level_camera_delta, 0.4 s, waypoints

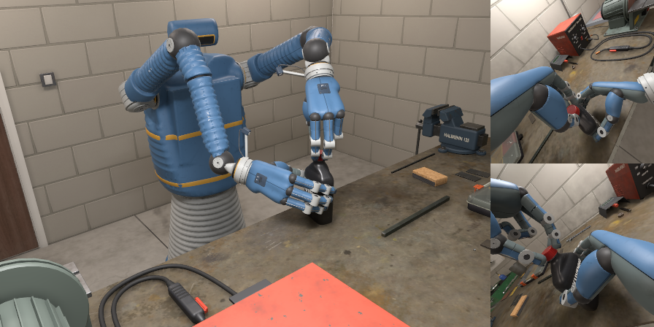R 199 573 1183, 89 34 31, 33 0 -94, 110, tips 26 7 198, 36 143 200, 7 143 199, -22 142 193. L 201 460 1186, 2 100 0, -7 0 100, 28, tips 27 -48 197, 42 -99 199, 10 -103 199, -19 -69 90. Camera 1594, -2 38 92, 100 5 0

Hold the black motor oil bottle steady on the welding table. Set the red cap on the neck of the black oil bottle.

R500498500500500499485t503528499i500486500m501490499r500496500 L503501502500552503486t500480494i499507498m500512496r500500500
